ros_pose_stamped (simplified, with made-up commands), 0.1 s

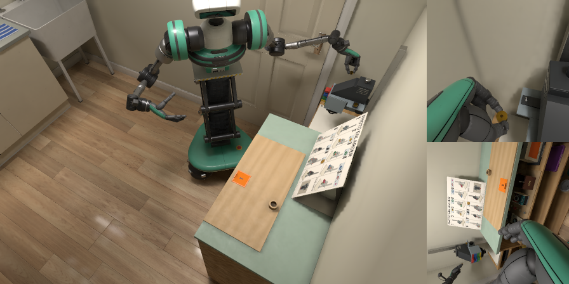R 346 -250 1103, -22 96 16, 71 27 -65, 96, tips 15 -12 123, 21 106 124, 4 106 125, -13 107 122, -28 104 102. L 192 737 1007, 49 1 -87, -4 -100 -3, 6, tips 15 -32 124, 15 -61 126, 7 -45 63, -10 -43 56, -22 -42 51. Base. Camera 1292 -201 2064, -59 7 -81, 17 98 -4
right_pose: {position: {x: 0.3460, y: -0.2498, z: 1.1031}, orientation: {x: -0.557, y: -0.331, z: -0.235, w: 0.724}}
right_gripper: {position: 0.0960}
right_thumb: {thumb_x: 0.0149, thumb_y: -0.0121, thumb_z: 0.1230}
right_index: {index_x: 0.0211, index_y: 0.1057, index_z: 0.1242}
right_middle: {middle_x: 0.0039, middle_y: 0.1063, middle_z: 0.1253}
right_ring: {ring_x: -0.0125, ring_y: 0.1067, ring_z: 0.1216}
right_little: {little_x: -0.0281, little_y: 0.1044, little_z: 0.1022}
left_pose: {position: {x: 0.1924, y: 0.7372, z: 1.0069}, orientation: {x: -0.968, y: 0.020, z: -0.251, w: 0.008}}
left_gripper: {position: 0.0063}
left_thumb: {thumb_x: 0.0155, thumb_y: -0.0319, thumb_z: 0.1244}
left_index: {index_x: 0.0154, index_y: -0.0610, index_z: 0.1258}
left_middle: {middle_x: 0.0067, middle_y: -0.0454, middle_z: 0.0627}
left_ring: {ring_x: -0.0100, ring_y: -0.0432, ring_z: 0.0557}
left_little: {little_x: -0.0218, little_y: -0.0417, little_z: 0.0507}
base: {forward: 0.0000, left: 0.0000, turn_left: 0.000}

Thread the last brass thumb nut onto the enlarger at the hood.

right_pose: {position: {x: 0.3467, y: -0.2499, z: 1.1029}, orientation: {x: -0.557, y: -0.331, z: -0.235, w: 0.725}}
right_thumb: {thumb_x: 0.0149, thumb_y: -0.0120, thumb_z: 0.1231}
right_index: {index_x: 0.0211, index_y: 0.1056, index_z: 0.1243}
left_pose: {position: {x: 0.2206, y: 0.7786, z: 0.9925}, orientation: {x: -0.969, y: 0.016, z: -0.247, w: 0.010}}
left_gripper: {position: 0.0000}
left_thumb: {thumb_x: 0.0160, thumb_y: -0.0418, thumb_z: 0.1216}
left_index: {index_x: 0.0165, index_y: -0.0510, index_z: 0.1230}
left_middle: {middle_x: 0.0066, middle_y: -0.0446, middle_z: 0.0635}
left_ring: {ring_x: -0.0101, ring_y: -0.0434, ring_z: 0.0555}
left_little: {little_x: -0.0214, little_y: -0.0417, little_z: 0.0506}
base: {forward: -0.0001, left: 0.0001, turn_left: 0.000}
